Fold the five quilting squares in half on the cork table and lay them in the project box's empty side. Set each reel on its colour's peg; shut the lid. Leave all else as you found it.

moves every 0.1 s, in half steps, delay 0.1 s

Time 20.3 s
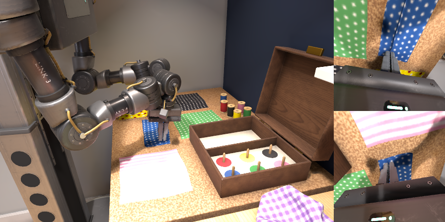C526 R490614424486599497403486480011e438569376 L484614464488599491403487480002e413570473

R510500503 L510500501
R512500503 L512500501
hold
Re512500493
R502498500500500500504 L502498500500500500504
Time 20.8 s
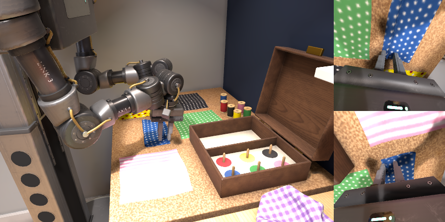C526 R492614424487599497403486480022e439569377 L486614465488599491403486480022e416570473

R510498501 L510498503
R518496503500500500504 L518496503500500498504
R524492506500500498500 L524492506500500496500
R524488506501500492500 L524488506501500492500
R520480505503500488500 L520480505503500488500
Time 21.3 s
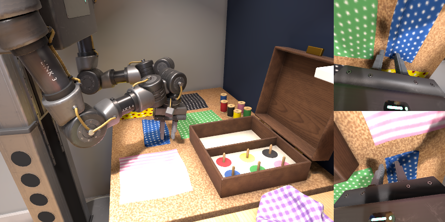C526 R495613425487599497403487480030e442568377 L489613465489599491403487480030e418570473

R512474503503500486500 L512474503503500486500
R500468500503500484500 L502468498503500484500
R490470497503500486503 L492468497503500486503
R486478497503500490500 L486478497503500490500
R484486497 L482488497
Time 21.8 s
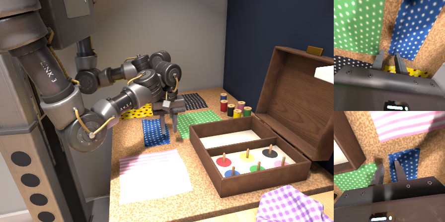C526 R496606425499600500402499480030e443569372 L490606465500600493402499480033e416570475

R476492494 L474494494
R464494492 L464494494
R451494489 L450494491
R441496488e474506464 L441494488
R437500488 L435500486
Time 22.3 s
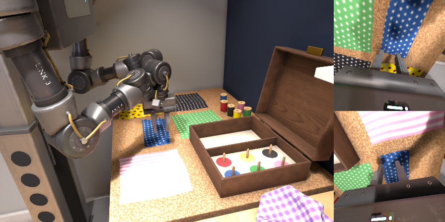C526 R487604423500600500402500480033e438570366 L480604464502600493402500480033e405570476

R437506486 L437506486
R445510488 L445510488
R454512491 L454512491
R468510494 L468510494
R480508497 L480508495
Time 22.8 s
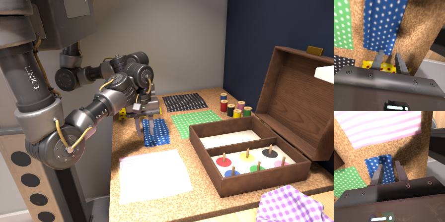C526 R475606421500600500402500480033e433571359 L468606461502600494402500480033e395568479

R492504497
hold
hold
hold
R500502502 L500502502
R502506502500500500497 L502506502500500500497
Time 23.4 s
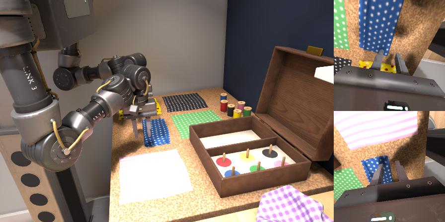C526 R473607420500600500402500480033e431571358 L467607461501600493402500480033e392567480

R506512504 L504512504
R510518507 L508520506
R512528507 L508528506
R510532507 L508532505
R506532502 L504532504
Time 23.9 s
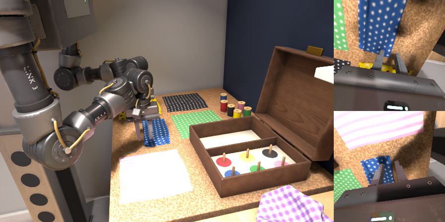C526 R475611421500600500402500480030e431571359 L468611462501600493402500480030e393567481

R500526502 L502526502
R500520500 L500520500
R500514500 L500512498
hold
R500504500500500500495 L500504500500500500495
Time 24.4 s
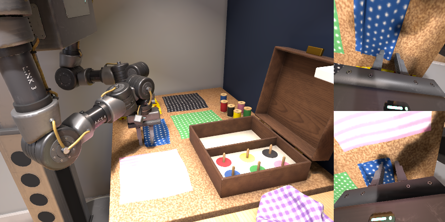C526 R475616422500600500402500480030e431571359 L469616462502600493402500480030e393567483

R502504500 L502504500
R504504500500500502490 L504504500500500500490
R504504500 L504504500
R502504500500500500493 L502504500500500502492
R504504500 L504504500
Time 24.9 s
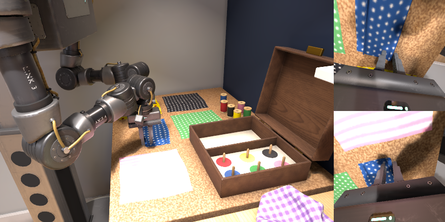C526 R476616422500600500402500480013e431571360 L469616462502600494402501480014e393568484

R504504500500500500496 L504504500498500502496
R504504500 L506504500
R506504500 L506504502
L508504503
R508504501
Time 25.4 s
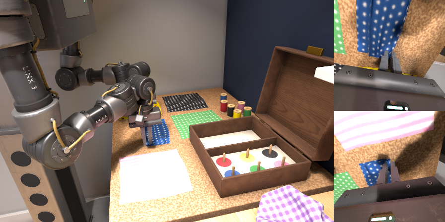C526 R477616422500600500402500480009e431571360 L470616462501600493402500480008e394568482

L506504500500500500495
hold
hold
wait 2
R506502500 L502500500500500498500
R510496501500500498500 L502496500500500496500
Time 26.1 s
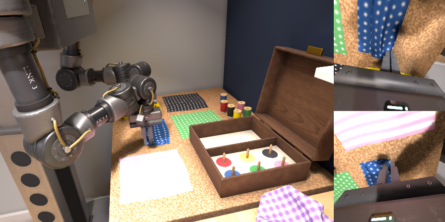C526 R477616422500600500402500480009e431571360 L470616462502600493402500480002e395568482

R516486501501500492500 L504484502499500492500
R518472503501498488500 L506472502497500490500
R520460503501498486500 L512460503497498486500
R522452503501498484500 L520454503495498482500
R528450504501498484500 L524450506495498482500
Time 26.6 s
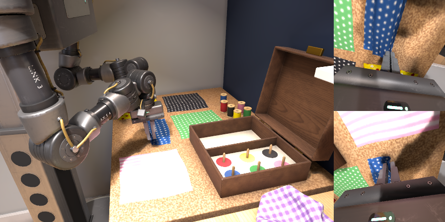C526 R481609423509600501403509479009e438571357 L473609463511599491403509479002e392567482

R534450506501496484500 L526450504493496482500
R538454504501492488500 L526454502493494482500
R540456503499488488500 L526456498493490482500
R542460501499486490500 L522460493493488482500
R546462499499484490500 L523462491493486482500
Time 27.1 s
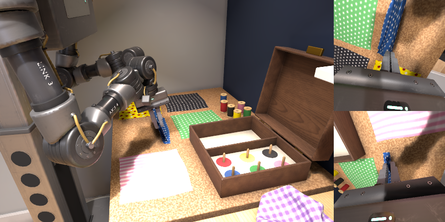C526 R490598424520598502406520472009e447569357 L479598463527595487406522473002e390566479

R548466497499482492500 L523464489493484484500
R546468497501482492500 L523468489493484488500
R542472499500484494500 L521474489495486490500
R536478498500486496500 L517478489495488492500
R526486498498490498500 L510484493496490496500
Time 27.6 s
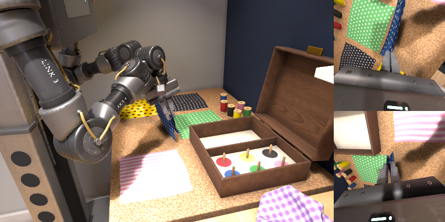C526 R501591423525597505412525459009e450568359 L484591460539591486413531460002e392567484

R516492499498494498500 L506490494498494498500
R508496499
hold
hold
hold
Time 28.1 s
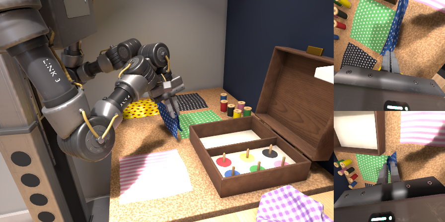C526 R503590423526596505413525457009e451568360 L485589460540591487415531458002e394568485

L500500500
hold
hold
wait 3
R500500500500498500500e506500496
Re517496491
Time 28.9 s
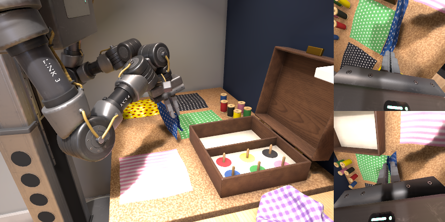C526 R503590423526596505413526457009e451568360 L485589460540591486415531458002e394568485

R502498500e521494487 L500500500498498500500
R506496500500498500500e516494493 L502496498
R512494501500496498500 L506494498498496498500
R522488503500492498500 L512486497496492498500
R534480504500486496500 L516480495492488495500
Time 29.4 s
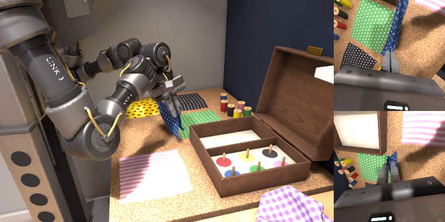C526 R505588423527596506415526454009e455567359 L486588459541590486416531455002e395568484

R546474505500482496500 L523474489490484495500
R554470503498478496500 L527470486488480495500
R560468506498476496500 L531468484488478495500
R564468506498474496500 L531468482488476495500
R564470506498472496500 L531470480488476493500
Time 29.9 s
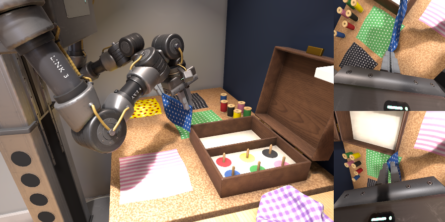C526 R518581425528595510426528439009e458565367 L492581456547587485426529439002e402569481

R562472506498472496500 L532472476488474495500
R562476504498472494500 L532476474490474497500
R560480504498470494500 L534480472490472499500
R558488502496470496500 L532488470492470499500
R556492504496470498500e530482530 L532492466492470501500
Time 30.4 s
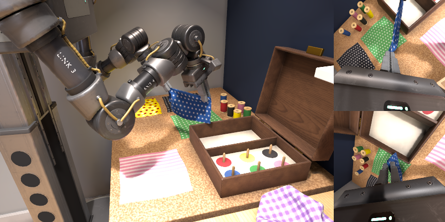C526 R531576426528595516442530424009e462563375 L499576451552585489441526424002e412571481

R556494504496472498500e535480522 L530494466492470503500
R552496503494472498500e535480518 L530496466488470507500
R546496499492474497500e533478516 L528498464486472507500
R542496499490474497500e531478516 L526500462484472507500
R540498499490474499500e529478514 L524498463484474507500
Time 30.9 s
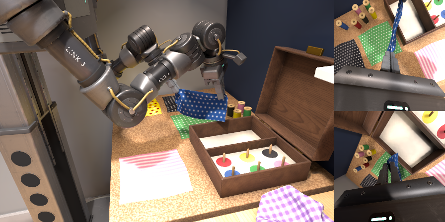C526 R544575426525595517462526411008e470558381 L507575442550586494461517410002e427570477

R538498498490474499500 L526498464482474507500
R536498498490476499500 L526498464482476507500e535494486
R534498498488476499500 L526498462482476505500e538494498
R534498496488476497500 L526500464480476505500e536494500
R532500498488476499500 L526500464480476505500e534492498
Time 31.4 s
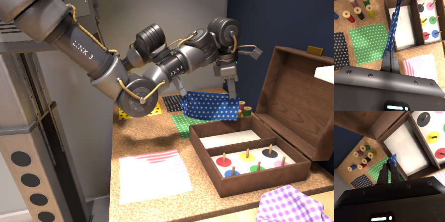C526 R554575426522597513483517403008e478552385 L514575432547588491483499402002e438568474

R532500498490476499500 L528498464480474505500e536492502
R532500498490476499500 L528498464480474503500e539490511
R532504498492476499500 L530504464480476503500e539490511
R532510498492476499500 L530512464482476505500
R530520498492476499500 L530522464482478507500
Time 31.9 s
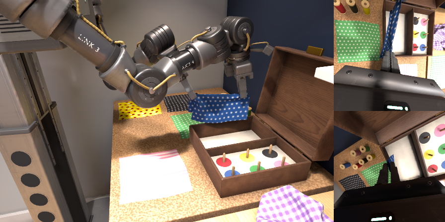C526 R561576425520597510502510400008e483547386 L520575425547588487502484401002e445566475

R528528498492476497500 L530528464481480509500
R522530497494480498500 L526528470483484509500
R516526497496484498500 L520524475485488509500
R512516499496490498500 L513518485490492505500
R506510498498494500500 L509510491494494502500e504500506
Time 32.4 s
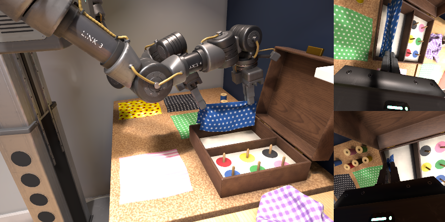C526 R567582425520598508519504402008e487544387 L527582417542589482518472406002e451564473

L504504496e505500510
R500502500 Le502500506
hold
hold
hold
hold
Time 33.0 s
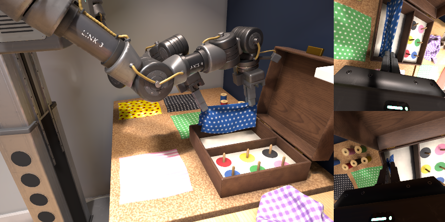C526 R567583425520598508520504402008e488544387 L527583416543589481519471406002e452564474

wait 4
R500502500 L500504500
R500508500 L500508500498500500500
R502516500 L502516500
R502522498 L502522500496500500500
R502528498500500502500 L502530498496500498500
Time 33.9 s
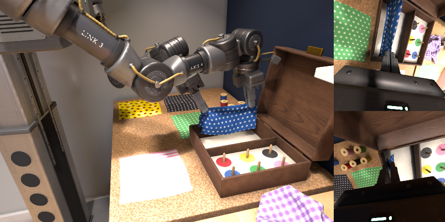C526 R567585425520598508520504402008e487544387 L527585416543588480519470407002e451564475

R504534496 L502534496496500496500
R504538496500500502500 L504536494
R506538492500500502500 L506538492498500498500
R507536486500500504500 L507536486498498498500
R509532483502500504500 L507534482
